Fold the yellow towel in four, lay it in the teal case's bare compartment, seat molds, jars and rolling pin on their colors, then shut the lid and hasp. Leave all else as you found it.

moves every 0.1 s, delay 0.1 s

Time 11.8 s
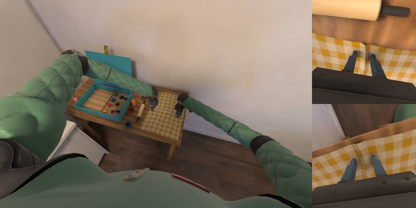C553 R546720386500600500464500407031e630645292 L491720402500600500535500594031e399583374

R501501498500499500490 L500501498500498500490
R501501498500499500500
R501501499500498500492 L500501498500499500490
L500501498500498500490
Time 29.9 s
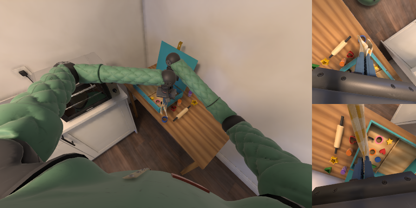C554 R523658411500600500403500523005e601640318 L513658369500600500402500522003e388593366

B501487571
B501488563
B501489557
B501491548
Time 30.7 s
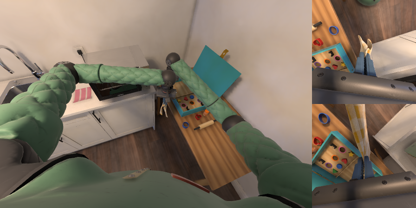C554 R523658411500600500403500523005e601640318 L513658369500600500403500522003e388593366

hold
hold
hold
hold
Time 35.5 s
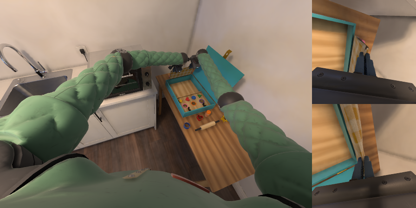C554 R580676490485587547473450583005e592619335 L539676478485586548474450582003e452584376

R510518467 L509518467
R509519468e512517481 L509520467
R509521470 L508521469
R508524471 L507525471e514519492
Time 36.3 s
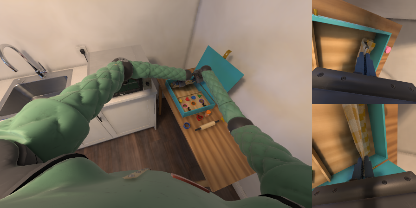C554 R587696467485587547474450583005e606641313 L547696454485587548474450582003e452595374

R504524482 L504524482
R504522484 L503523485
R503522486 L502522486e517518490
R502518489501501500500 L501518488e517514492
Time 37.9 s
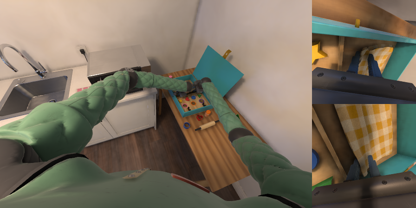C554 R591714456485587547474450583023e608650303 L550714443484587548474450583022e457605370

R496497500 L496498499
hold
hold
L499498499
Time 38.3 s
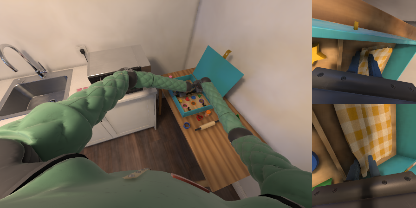C554 R590714456485587547474450583023e607650304 L549714443484587548474450583022e456605370

hold
R500496495 L500496496
R502492490 L501492491
R503485486e508498496 L503485486
R504477484e512497494 L504477484
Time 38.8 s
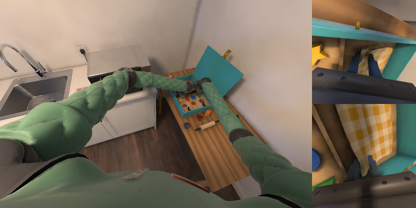C554 R590713455485587547474450583023e609650301 L550713442484587548474450583022e455604370

R504471484498500499504 L504471484497500499505
R503468486493500498500 L503468486493500497500
R502469490486499495515 L501470489486500496516
R500474494479499493500 L500475493479500494500
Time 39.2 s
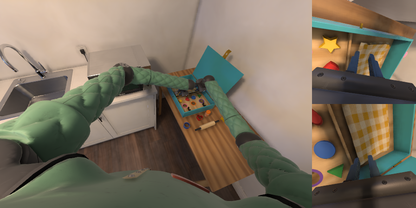C554 R592703449486589544474454585026e615650298 L551703436486589544473454585027e450599373

R499477495475500492510 L500477495475500492509e499499500
R499478495475500492500 L501479495475500491500e503502499
R500479495479500493500 L501481496479500493503
R500485495485500496500 L500486496486500495500
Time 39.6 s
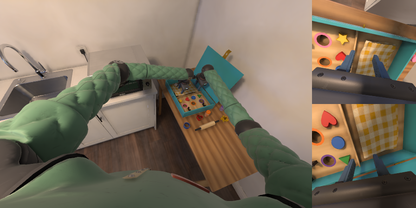C554 R593694446496599514470485594048e614638312 L553694433495599514470486594047e446597374

R500490496492500498500 L500491496493500497500
R500495497497500499500 L499496497497500499500
R499497499499500499503
hold
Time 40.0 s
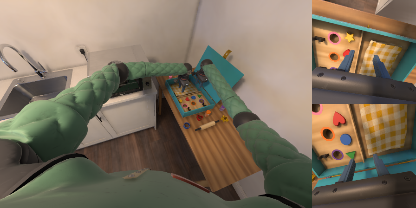C554 R594690445500600500470499595048e611633317 L553690432500600500470500595050e445597374

hold
hold
hold
hold
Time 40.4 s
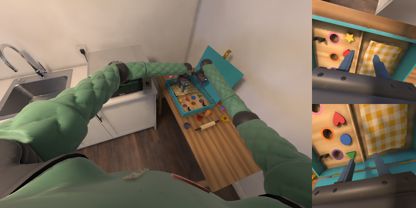C554 R594690445500600500470500595051e611633318 L553690432500600500470500595050e445598374

hold
hold
R498500484 L496497496
R497501468500500500506 L494496493500498500500
R497504451e519520468 L491494488501497500500
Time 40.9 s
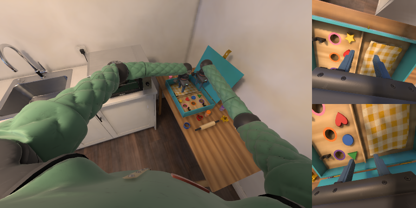C554 R593691441500600500470500595051e612634316 L552690431500600500470500595050e445597374

R496504441500500500509e524522460 L488492481500496500500
R497505435 L478489470500494500500
R496505436 L471485458500491500500e462500499
R495506435 L464483451500489500500e455497498
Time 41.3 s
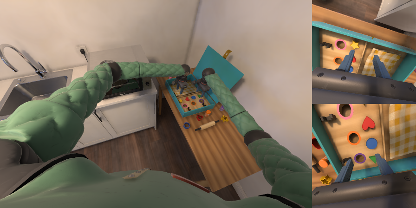C554 R592692418500600501470500595060e623644297 L545687422500600500463499593050e435597375

R495506434 L462482447499488500500e454497496
R496506434499499501500 L462482446499488500500e455498494
R497506437 L464482446499488500500e458499492
R498505447 L464483447499489500500e460499491
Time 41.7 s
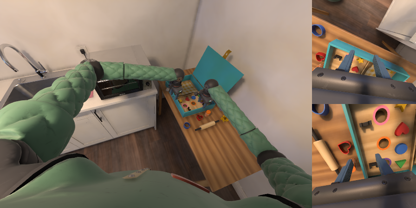C554 R591695392500600501469499595060e634651276 L531680401500600501447499585050e413594374

R498504459 L463483446499489500500e460500489
R498502474 L462483446499488500500e460499488
R498500487 L462483446499488500500
L462483447499488501500
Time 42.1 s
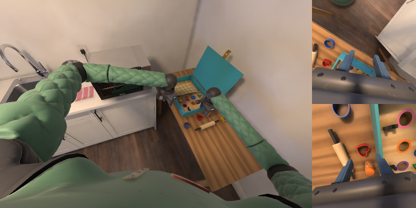C553 R590697378500600500469500595060e639653262 L516672380501600501434500575050e394593370

L463483446499488501500
L463482446499488500500e465497484
L463482445499488500500
L463482446500488500500
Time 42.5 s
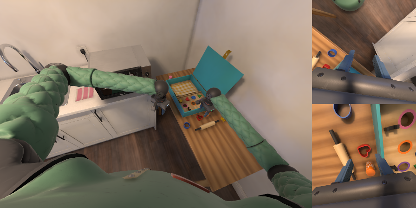C554 R590697377500600500469500595060e640653261 L501665358500600501422500562050e379593363

L464484447499489501500
L470486455499491501500
L477489466499493501500
R500499499 L487493480500496500500e489497494
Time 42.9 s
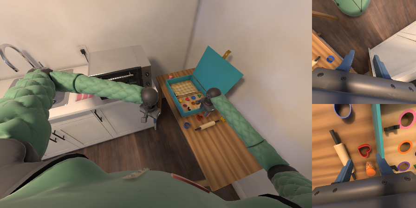C553 R590697378500600500469500595060e640653262 L488659339500600500414500551050e365593355

L493496490500498500500
L497498495
L497498495499499500500
L497498494
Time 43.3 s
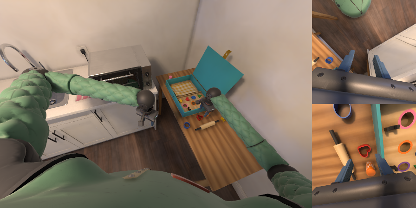C553 R590697377500600500469500595060e640653261 L485658335500600500412500548050e362592353

L497497495500499500500
L498498496
hold
hold
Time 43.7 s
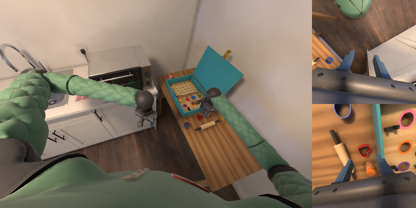C553 R590697377500600500469500595060e640653261 L484657334500600500412500547050e361592352

hold
hold
L501499499
R501499499 L502499499
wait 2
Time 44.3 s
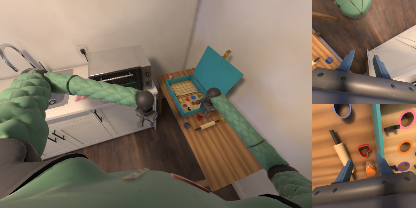C553 R590697377500600500469500595060e640653261 L485658334500600500412500547050e361592353

L500500498
hold
hold
R500499499500495500500
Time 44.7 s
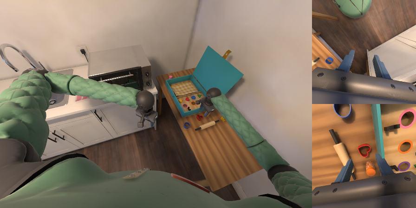C553 R591697377500600500469500595060e640653261 L485658333500600500412500547050e362592353

R500499500500490500505
R500498500501481500500
R501498501501473500508
R501499501500467500500
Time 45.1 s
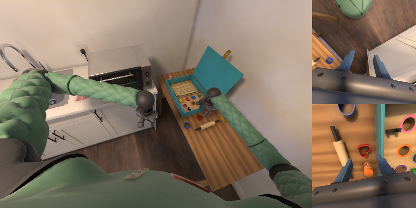C553 R590697378500600500455500589065e642652262 L485658333500600500412500547050e362592353

R501499501500466500503
R500499500500466500500
R501499500500466500500e510484512
R500505500500473500500
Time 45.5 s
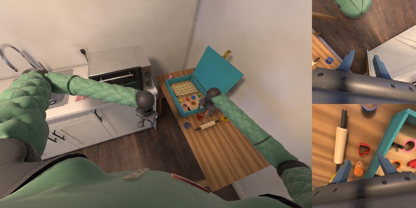C553 R591697378500600500419500558071e648645265 L485658333500600500412500547050e361592353

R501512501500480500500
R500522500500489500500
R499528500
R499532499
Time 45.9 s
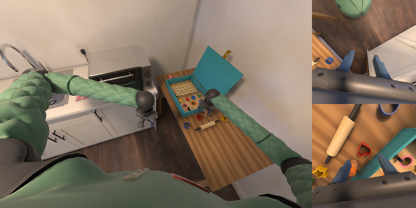C553 R591703379500600500405500531071e649643267 L485658333500600500412500547050e361592353

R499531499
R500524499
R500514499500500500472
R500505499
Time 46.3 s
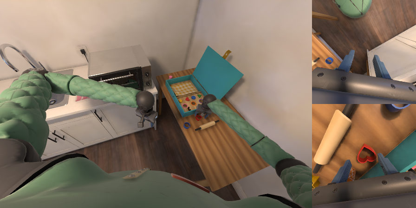C553 R591716379500600500405500531071e646646266 L485658333500600500412500547050e361592353

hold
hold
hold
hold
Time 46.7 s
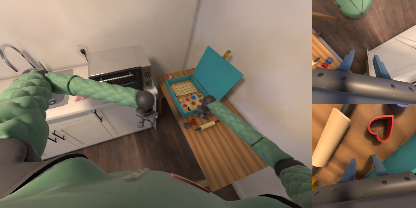C553 R591717379500600500405500530043e646647266 L485658333500600500412500547050e361592353

R498490498501502500500
R495480496501505500503
R491471493500511500500e501498503
R487468489499517500512
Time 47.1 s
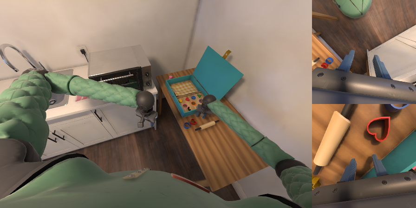C553 R590714378500600501406500534043e646646265 L485658333500600500412500547050e361592353

R484475488500525500500
R482487487500531500509
R481494487500535500500
R481495486500535500507
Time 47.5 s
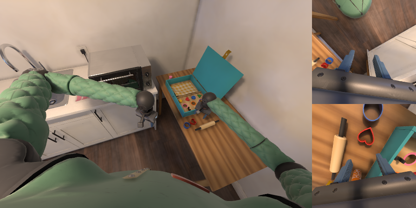C553 R584704374500600500422500563064e644649262 L485658333500600500412500547050e361592353

R483496486500532500500
R485497488500528500500
R490498491500519500500
R494498495500510500500
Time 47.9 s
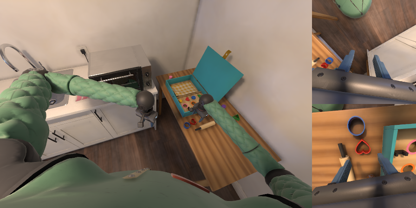C553 R577703369500600500459500591071e637658257 L485658334500600500412500547050e362592353

hold
hold
hold
R500508499500501500500e498500504
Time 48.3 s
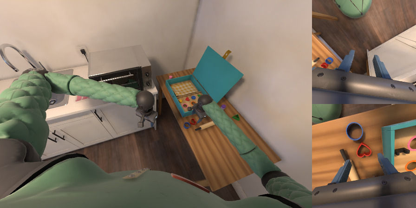C553 R576703368500600500467500594071e635660256 L485658334500600500412500547050e362592353

R499518498
R499526498
R499528499
R500523499
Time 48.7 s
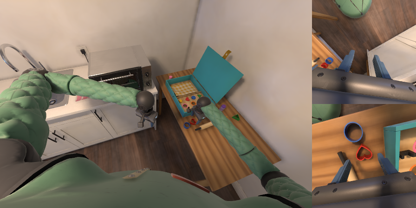C553 R576710368500600500468500595071e634660255 L485658334500600500412500547050e362592353

R500516499
R500507499
R500502499
R500499499
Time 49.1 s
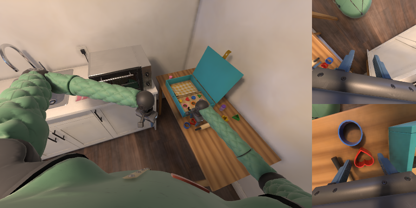C553 R576717368500600500468500595071e632662254 L485658334500600500412500547050e362592353

R500499499500500500472
hold
hold
hold
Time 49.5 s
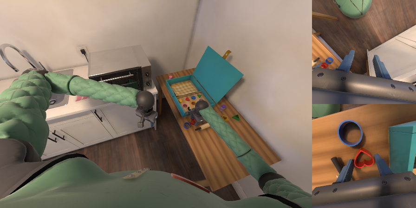C553 R576718368500600500468500595049e632662254 L485658334500600500412500547050e362592353

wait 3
R500498499500500500490
hold
hold
R500499499
hold
hold
R500489499
R500477499
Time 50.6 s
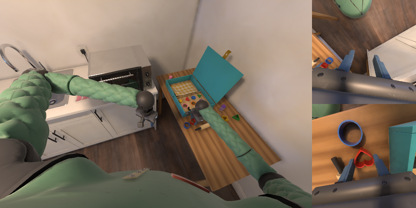C553 R576717368500600500468500595049e632662254 L485658334500600500412500547050e362592353

R500460500e506492511
R500449503e507490517
R500451521e499491532
R498463540e488493546
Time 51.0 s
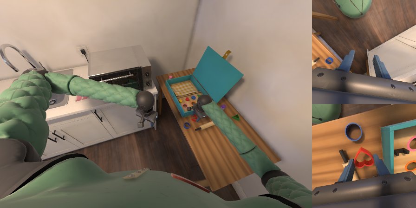C553 R575701369500600500468500595049e635659257 L485658334500600500412500547050e362592353

R497480556e479493556
R497493562500501500500e474492556
R497498565e472490557
R497498565 L500498498
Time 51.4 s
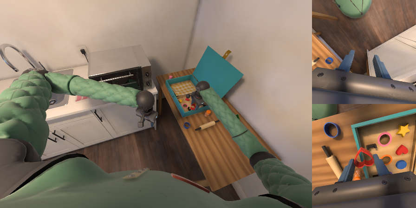C553 R575694393500600499468501595049e628656276 L485658334500600500412500547050e362592353

R497500564
R497503559
R498513545
R499523531
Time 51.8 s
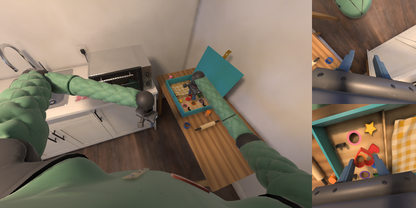C554 R573695418499600499469501595049e617651297 L485658333500600500412500547050e362592352

R501525514
R501519504
R502510499
R501503498
